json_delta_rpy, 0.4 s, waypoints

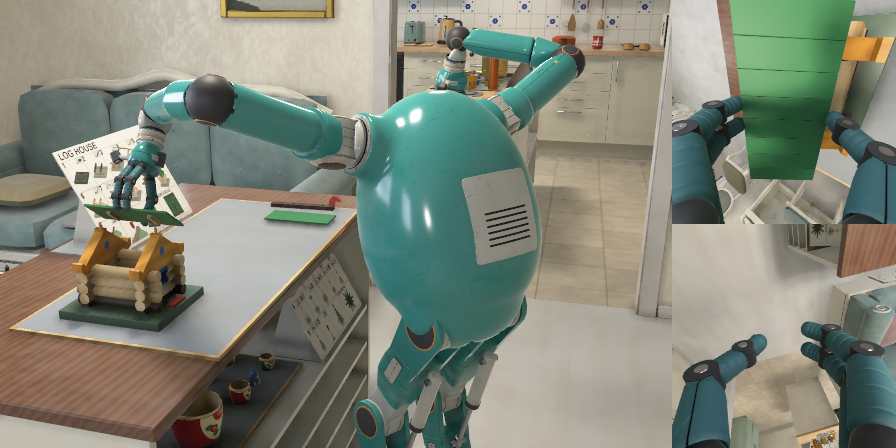R 402 -394 286, 28 -11 -95, 83 52 19, 34, tips 0 -26 145, 12 25 147, -12 25 147. L 235 626 211, -36 44 -82, 51 -64 -57, 80, tips 0 51 146, 12 -47 147, -12 -47 147. Base. Camera -1279 1148 669, 79 -54 -30, -57 -83 -1

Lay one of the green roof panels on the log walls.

{"right": {"position": {"x": -0.1, "y": 0.0, "z": 0.0}, "thumb": {"thumb_x": 0.0, "thumb_y": -0.6, "thumb_z": 0.2}, "index": {"index_x": 0.0, "index_y": 0.3, "index_z": 0.0}, "middle": {"middle_x": 0.0, "middle_y": 0.3, "middle_z": 0.1}}, "left": {"position": {"x": 9.4, "y": -10.7, "z": -14.0}, "rotation": {"roll": -0.4, "pitch": 0.0, "yaw": 0.1}, "grip": 0.52, "thumb": {"thumb_x": 0.0, "thumb_y": -11.8, "thumb_z": -0.2}, "index": {"index_x": 0.0, "index_y": 9.1, "index_z": -0.2}, "middle": {"middle_x": 0.0, "middle_y": 9.6, "middle_z": -0.2}}}
